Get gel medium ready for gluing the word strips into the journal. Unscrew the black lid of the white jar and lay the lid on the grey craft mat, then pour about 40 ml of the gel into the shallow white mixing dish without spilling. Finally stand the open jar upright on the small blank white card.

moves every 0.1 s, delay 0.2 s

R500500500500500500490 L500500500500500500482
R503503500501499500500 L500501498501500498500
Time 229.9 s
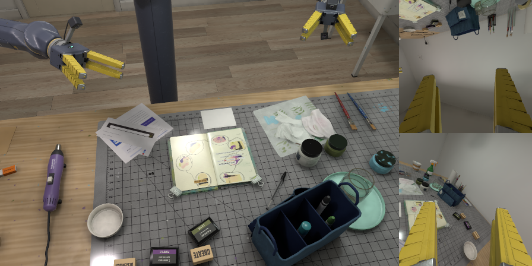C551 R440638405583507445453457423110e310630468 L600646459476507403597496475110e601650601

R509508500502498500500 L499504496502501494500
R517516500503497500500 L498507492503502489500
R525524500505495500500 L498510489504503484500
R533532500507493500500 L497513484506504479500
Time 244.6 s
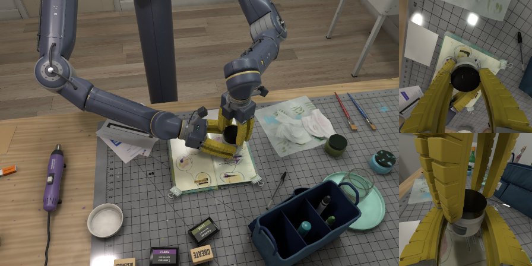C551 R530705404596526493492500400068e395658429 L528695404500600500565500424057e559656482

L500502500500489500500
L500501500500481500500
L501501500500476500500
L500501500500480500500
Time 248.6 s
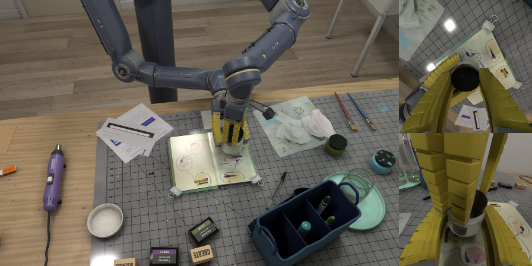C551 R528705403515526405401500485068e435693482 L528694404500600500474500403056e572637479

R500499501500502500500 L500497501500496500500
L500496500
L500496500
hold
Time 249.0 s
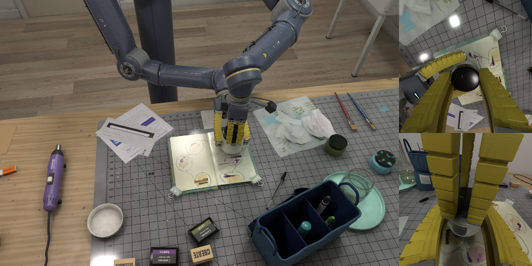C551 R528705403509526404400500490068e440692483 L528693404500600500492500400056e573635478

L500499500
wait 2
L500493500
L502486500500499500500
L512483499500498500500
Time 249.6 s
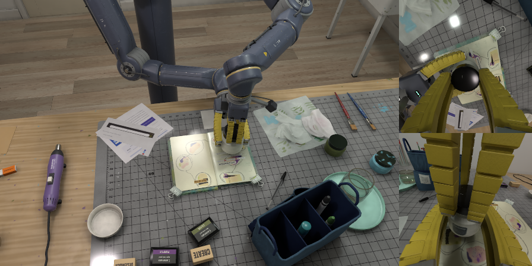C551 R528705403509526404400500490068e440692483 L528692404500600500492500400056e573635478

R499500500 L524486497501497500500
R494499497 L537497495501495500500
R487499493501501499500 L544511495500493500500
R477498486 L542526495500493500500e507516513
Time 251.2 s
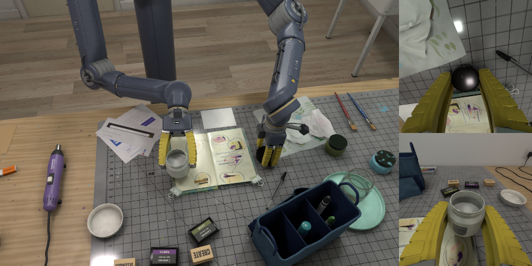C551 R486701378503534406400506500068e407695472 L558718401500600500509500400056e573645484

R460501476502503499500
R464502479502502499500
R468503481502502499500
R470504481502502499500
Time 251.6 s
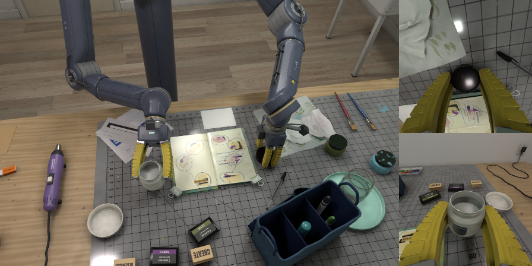C551 R467701367500537407400509504068e395692468 L558719401500600500510500401058e573646484

R471504481
R472506482501501499500
R474506483501502498500
R480505487
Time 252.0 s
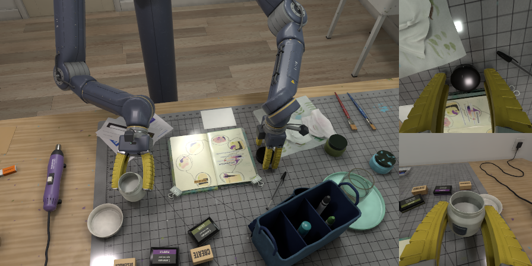C551 R452703358498540408401510507068e386690465 L558719401500600500510500401076e573646484

R486503491501501500500
R492502496501500500500
hold
R500500500
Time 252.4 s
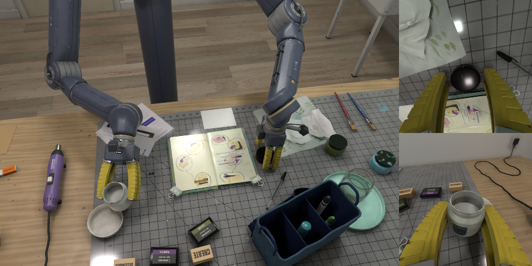C551 R444705352496541409401512509068e381687463 L558719401500600500510500401076e573646484

hold
L500499500
R500499500503500497500 L500493500
R500498500507500494500 L500485500
R499497499511500491500 L501474501500501500500
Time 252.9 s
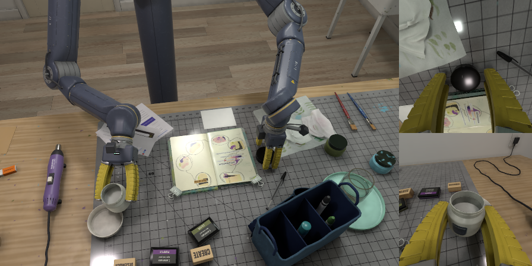C551 R443705352497542409401512509068e380687462 L558719401500600500510500401076e573646484

R499498499514500489500 L502465504499502499500
R499498499515500488500 L506461510497503498500
R499498499515500488500 L510463519496506496500
R499498498515500488500 L516467528494509494500
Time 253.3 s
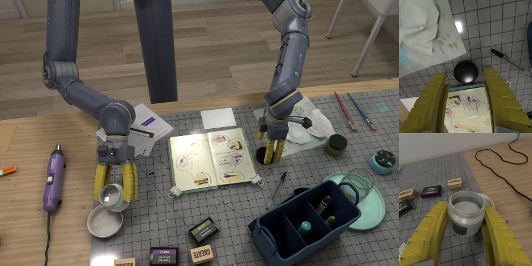C551 R443705351502554416403522512068e380685460 L558709401501600499509499400076e578641485

R498499497515500488500 L519472534493511492500
R498499498514500488500 L522476539492512491500
R497499497514500488500 L522477540491512491500
R497500497515500489500 L522477540491512491500
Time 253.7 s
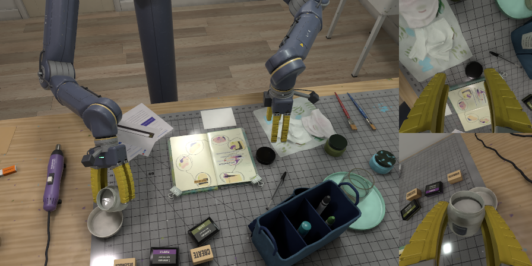C551 R442704351512568428408534517068e379682456 L563696410508599491499491400076e593636497

R497501496515500489500 L522477539492512491500
R498500497514500488500 L521478538492512491500
R498500499514500488500e501492490 L520479536492512491500
R499500500515500488500 L518481531493510492500
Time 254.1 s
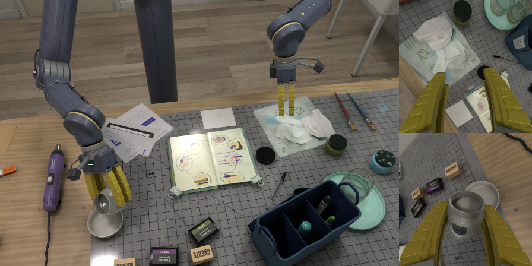C551 R441704349526580445415546527068e378678451 L573684428519594473477478405076e607633517

R500502500515500488500 L515485526494508494500
R499501499514500488500 L510489518496506496500
R499501499514500488500 L506493512498504497500
R499499498515500488500 L503497505
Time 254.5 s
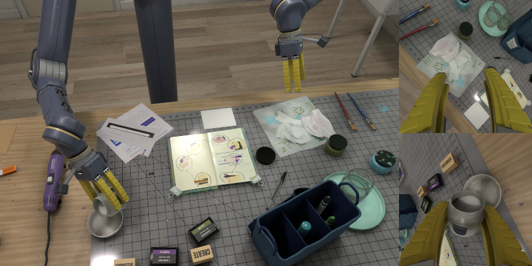C551 R441705349541583463425554537068e378674446 L580676442525588460461471413076e615629536

R499497499515500489500
R498496498514500489500
R497496497514500489500
R498497497511500490500
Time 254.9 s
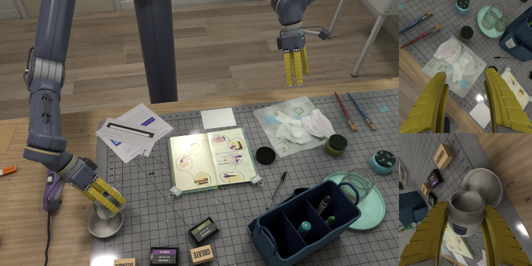C551 R440705349554581478433557548068e380669441 L582674445526587457457470415076e617627541

R499498498508500493500
R499499499504500497500
hold
hold
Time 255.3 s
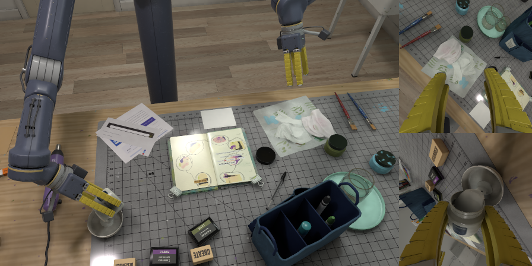C551 R440703348567574493442557559068e382664436 L582674445526587457457471415076e617627540

hold
hold
hold
hold
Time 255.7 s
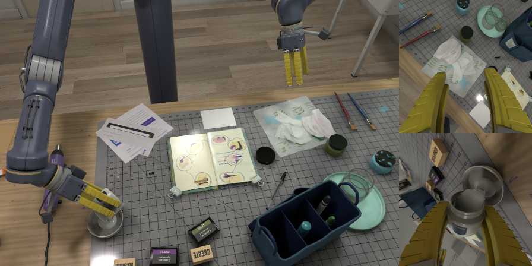C551 R439703347567574494443557559068e382663435 L582674445526587457457471415076e617627540

hold
hold
hold
hold
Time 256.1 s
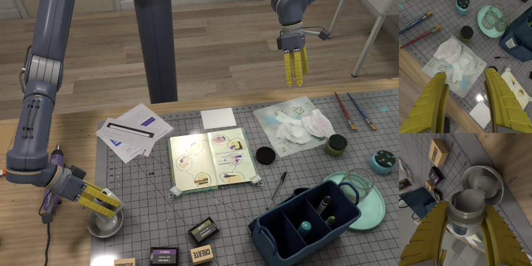C551 R439703347567574494443557559068e382664435 L582674445526587457457471415076e617627540

hold
hold
hold
hold
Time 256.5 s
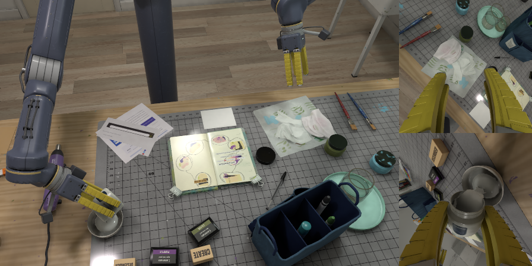C551 R439703347567574494443557559068e382664435 L582674445526587457457471415076e617627540

hold
hold
hold
hold
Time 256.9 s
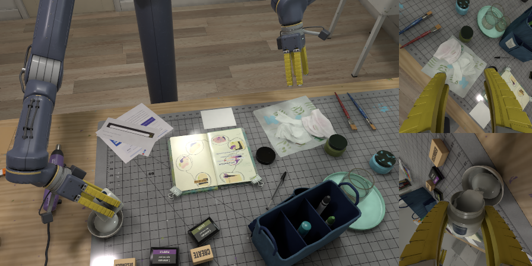C551 R439703347567574494443557559068e382664435 L582674445526587457457471415076e617627540

hold
hold
hold
hold
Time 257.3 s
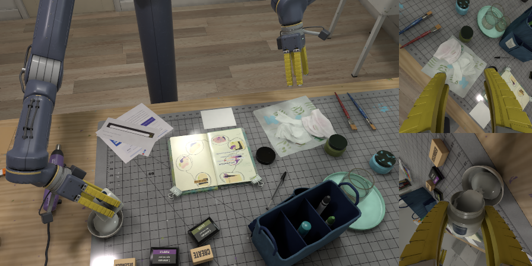C551 R439703347567574494443557559068e382664435 L582674445526587457457471415076e617627540

hold
hold
hold
hold
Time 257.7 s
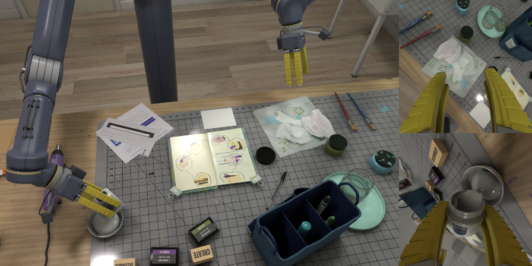C551 R439703347567574494443557559068e382664435 L582674445526587457457471415076e617627540

hold
hold
hold
hold
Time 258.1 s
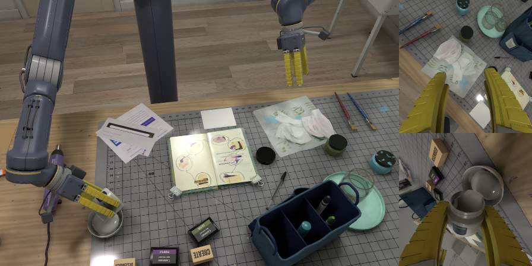C551 R439703347567574494443557559068e382664435 L582674445526587457457471415076e617627540

R500501500498500502500
R499501500494500505500
R499502499490500508500
R499502498487500510500
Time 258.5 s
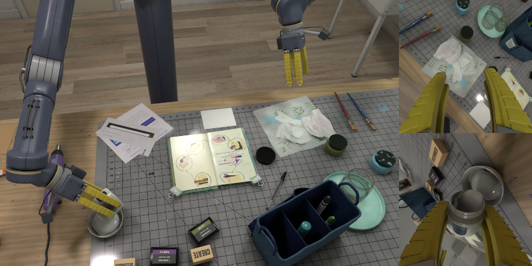C551 R439703347566575493442557559068e382664435 L582674445526587457457471415076e617627540

R499504498486500512500
R498503498485500512500e497513513
R498501499486500512500
R499499499486500512500
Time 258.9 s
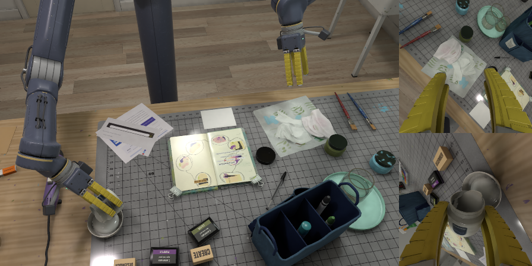C551 R439704347555581480434557549068e379668440 L582674445525587457457471415076e617627540

R500499499485500512500
R500499500485500511500
R500499501486500511500
R500498501486500512500
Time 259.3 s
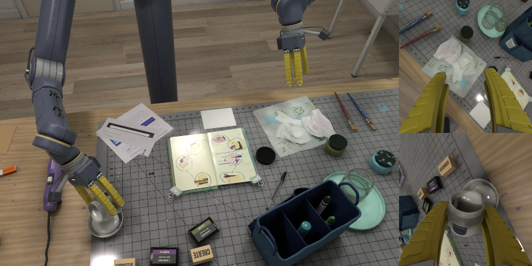C551 R438705346542584465425554539068e378672444 L582674445526587457457471415076e617627540

R502500501486500512500
R502500502485500512500e503512513
R502501502485500512500e504513514
R502500502485500511500
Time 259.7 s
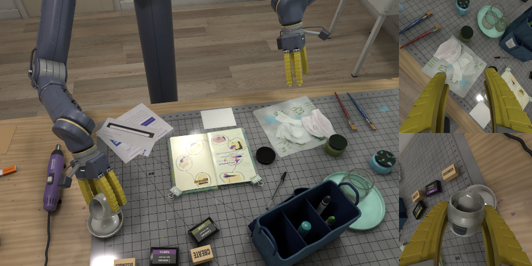C551 R439704346526580446415546527068e377676449 L582674445526587457457471415076e617627540

R501502501486501511500
R500502501486501512500
R500502501485500512500
R500502500485500512500
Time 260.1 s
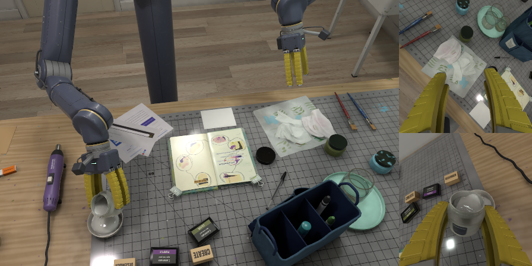C551 R439705347514570430409536518068e378681454 L582674445526587457457471415076e617627540

R500503500486500512500
R501504501486500512500
R500504500485500512500
R500504500485500511500
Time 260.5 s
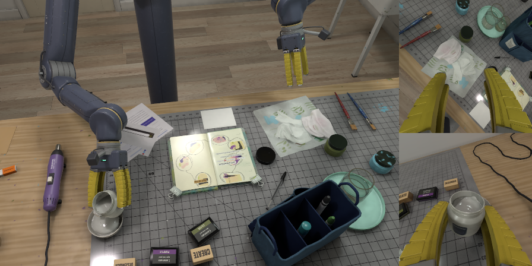C551 R439706347502555417403522512068e379684458 L582674445526587457457471415076e617627540

R499503500488500509500
R499502500492500507500
R500501499496500504500
hold
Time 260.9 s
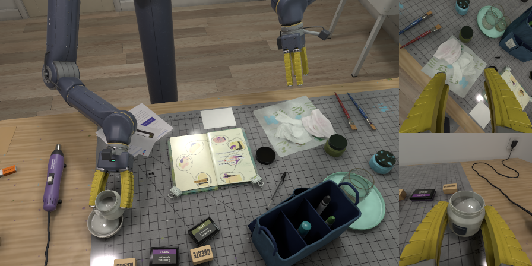C551 R439707347495538407401509509068e380687462 L582674445526587457457471415076e617627540

hold
hold
hold
hold
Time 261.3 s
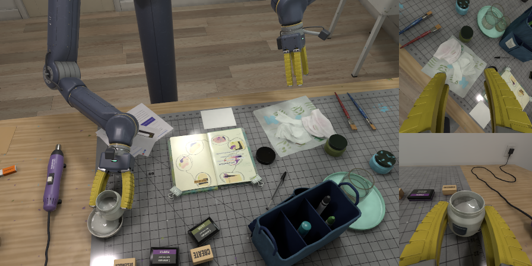C551 R439708347494534406401506509068e380687462 L582674445526587457457471415076e617627540

hold
hold
hold
hold
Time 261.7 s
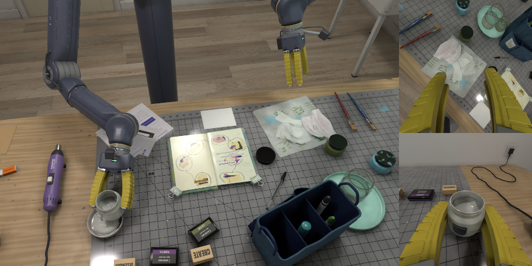C551 R439708347494534406401506509068e380687462 L582674445526587457457471415076e617627540

hold
hold
hold
hold
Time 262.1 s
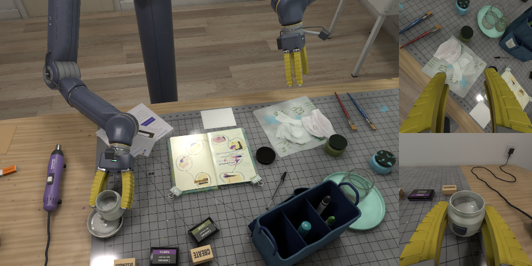C551 R439708347494534406401506509068e380687462 L582674445526587457457471415076e617627540

hold
hold
hold
hold
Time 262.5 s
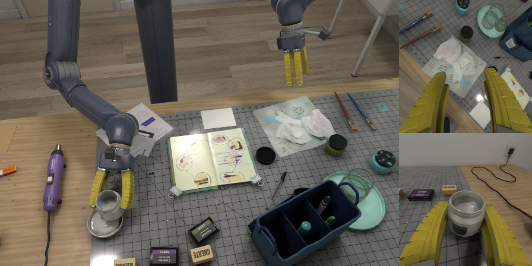C551 R439708347494534406401506509068e380687462 L582674445526587457457471415076e617627540

hold
R503497505499498501500
R508494510498495501500
R514492517496492502500
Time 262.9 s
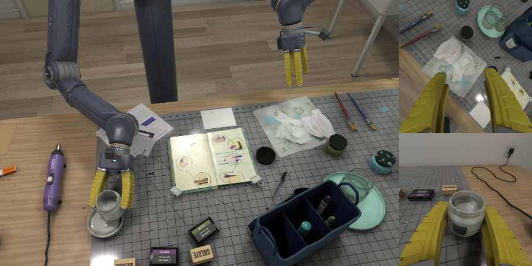C551 R439708347494534406401506509068e380687462 L582674445526587457457471415076e617627540

R519490523496490503500
R526491530496488502500
R530492534497487501500
R533497538498486501500
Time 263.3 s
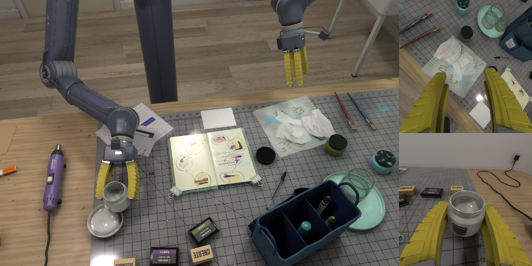C551 R443705352501531405400503500068e376687464 L582674445525587457457471415076e617627540

R535499540499486501500
R535501541500487500500
R535502541500487500500
R535501541500486500500
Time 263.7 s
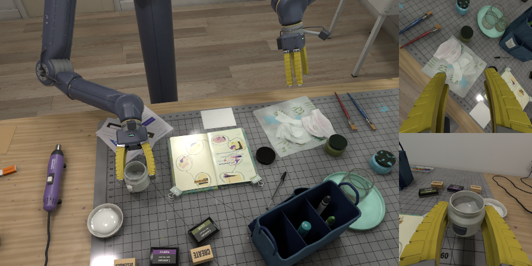C551 R458702369520527406402501479068e372688469 L582674445526587457457471415076e617627540

R535501541500486500500
R535502541500486500500
R536502541500486499500
R535501541500487499500
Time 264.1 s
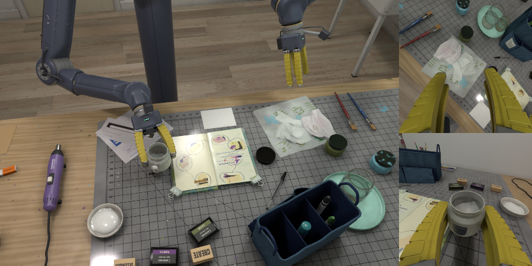C551 R471703385535528411407501463068e371690472 L582675445526587457457471415076e617627540

R535500541500487500500
R535501541500487500500
R535501541500486500500
R534501541500486500500
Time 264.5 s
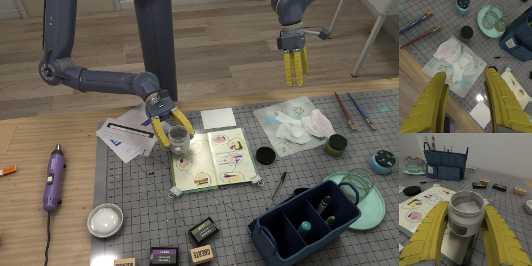C551 R488704404554527420417501444068e372691473 L582674445526587457457471415076e617627540

R534501541500486500500
R535501541501487500500
R535501541501487500500
R531503537500488500500
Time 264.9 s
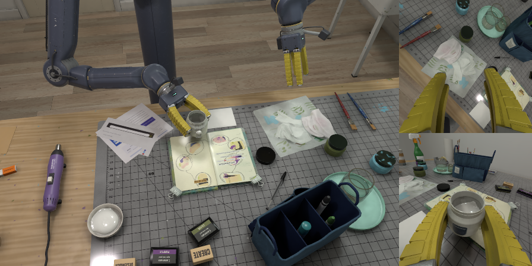C551 R500704420566527430427501431068e376692473 L582674445526587457457471415076e617627540

R527506533500489500500
R521513525500492500500
R515519517
R508520510500498500500
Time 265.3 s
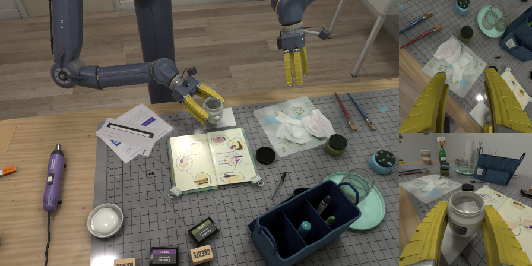C551 R516705438578528444442501419068e383693472 L582674445526587457457471415076e617627540

R504517506500499500500
R501513502
R500510501e501504508
R500506500
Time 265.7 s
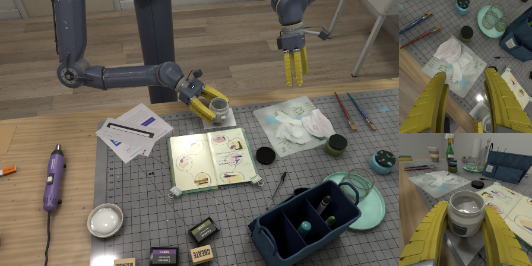C551 R520713443581527448445501416068e386695475 L582674445526587457457471415076e617627540

hold
L500500500
hold
R500500500
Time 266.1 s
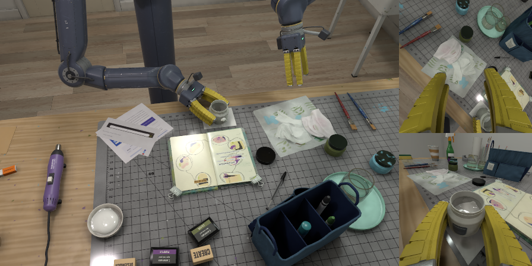C551 R520715443581527448445501416068e386696477 L582674445526587457457471415076e617627540

hold
hold
hold
R500500500500500500516
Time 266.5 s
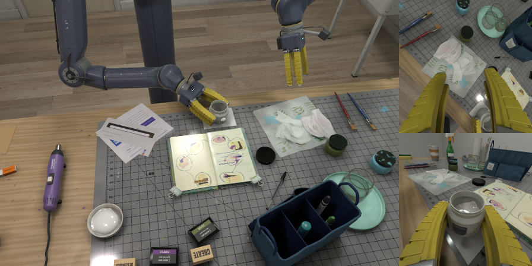C551 R520715443581527448445501416068e386696477 L582674445526587457457471415076e617627540

hold
hold
hold
hold
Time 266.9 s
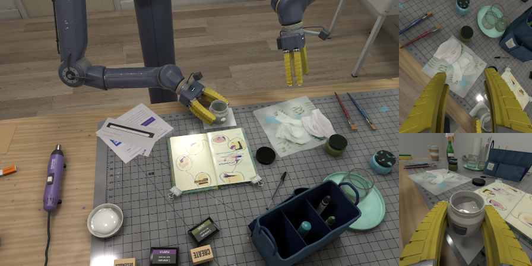C551 R520715443581527448445501416068e386696477 L582674445526587457457471415076e617627540

hold
hold
R496498503
R491495506
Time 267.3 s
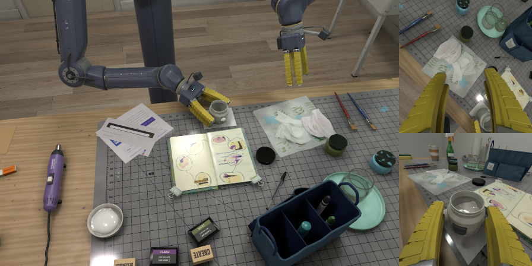C551 R520715443581527448445501416085e386696477 L582674445526587457457471415076e617627540

R485491510
R481488512500500500515
R479486513501500501500
R479483513501500502500
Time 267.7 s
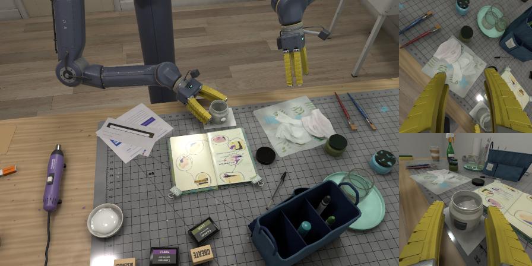C551 R518714445581527448445501416085e383696478 L582674445526587457457471415076e617627540

R482478511503500505500
R484473510506500509500
R486468509508500513500
R487466509509500515500
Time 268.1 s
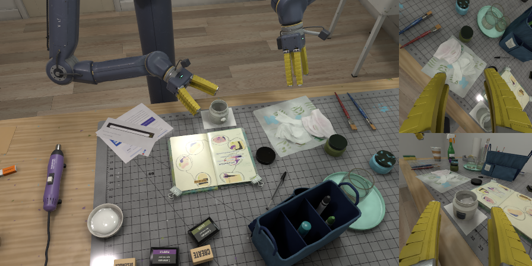C551 R509707450580530448445501416096e375694478 L582674445525587457457471415076e617627540

R487466509510500515500
R487466509510500515500
R488468508508500514500
R490473507507500513500
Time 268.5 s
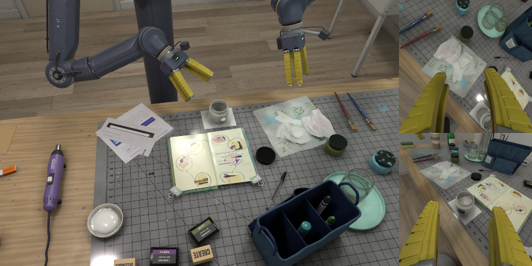C551 R502692455572552454445501416100e379691471 L582674445526587457457471415076e617627540

R493480505505500510500
R496486503504500506500
R498493502502500503500
R500497500
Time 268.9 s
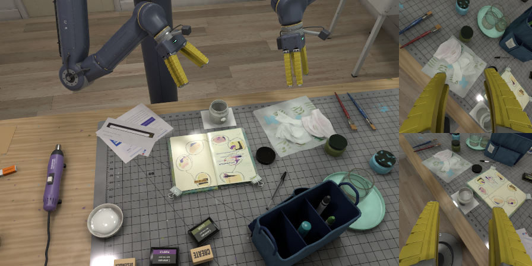C551 R497682458562567460446500416100e392692468 L582674445526587457457471415076e617627540

hold
hold
hold
hold
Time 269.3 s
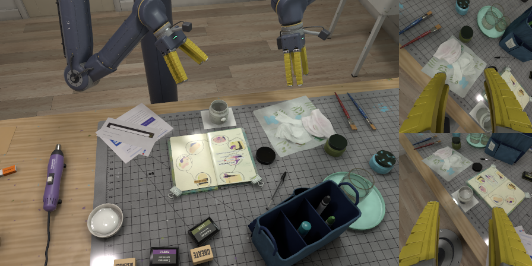C551 R496679458560570462446500416100e396692468 L582674445526587457457471415076e617627540

hold
hold
hold
hold
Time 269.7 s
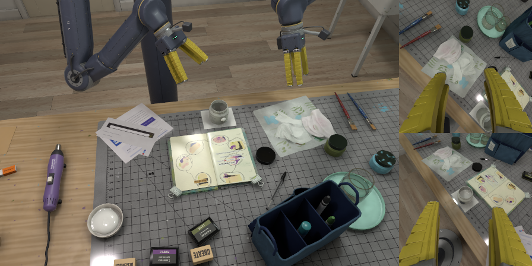C551 R497679458560570462446500416100e396692468 L582674445526587457457471415076e617627540

hold
hold
hold
hold
